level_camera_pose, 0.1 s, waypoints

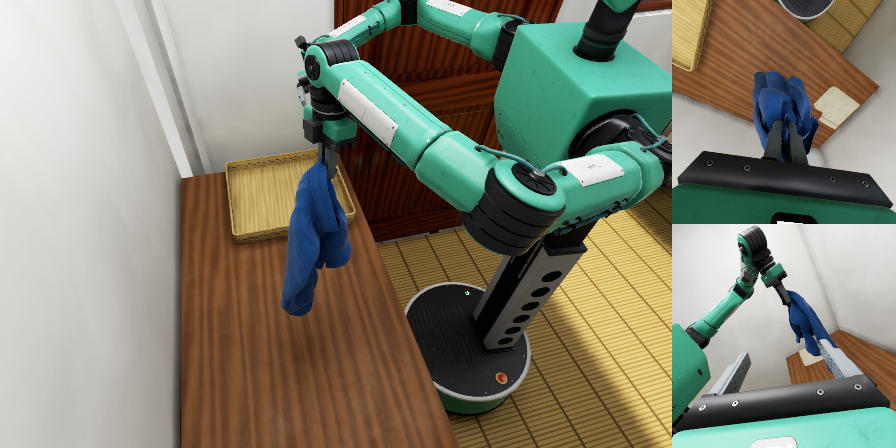R -31 559 960, 14 0 -99, -94 31 -13, 99. L -15 523 608, -5 99 -16, 57 -11 -81, 8. Base. Camera 1944, 1 75 67, 100 -1 0
R492640490514500401406531487099 L496631402495599484557489419008 B500500500

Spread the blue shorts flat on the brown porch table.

R493640488514500401409540488097 L496630401500598481569486429004
